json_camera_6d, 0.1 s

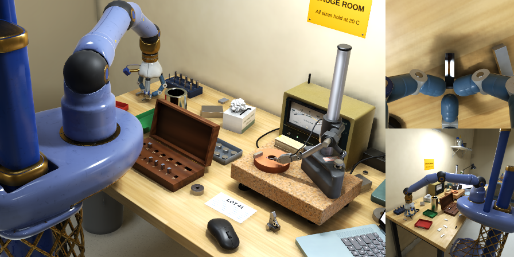R -160 -121 2127, -3 87 49, 16 -48 86, 10, tips 0 -13 132, 12 6 132, -11 6 132. Base. Camera 942, 3 -87 -48
{"arm": {"position": [-0.160, -0.121, 2.127], "rotation": [-0.987, -0.099, 0.124, 0.156, -0.479, 0.864], "gripper": 0.010, "thumb": [0.000, -0.013, 0.132], "index": [0.012, 0.006, 0.132], "middle": [-0.011, 0.006, 0.132]}, "base": [0.000, 0.000, 0.000]}

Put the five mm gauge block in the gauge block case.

{"arm": {"position": [-0.159, -0.125, 2.118], "rotation": [-0.982, -0.104, 0.160, 0.190, -0.462, 0.866], "gripper": 0.008, "thumb": [0.000, -0.013, 0.131], "index": [0.010, 0.004, 0.131], "middle": [-0.010, 0.005, 0.131]}, "base": [0.000, 0.000, 0.000]}
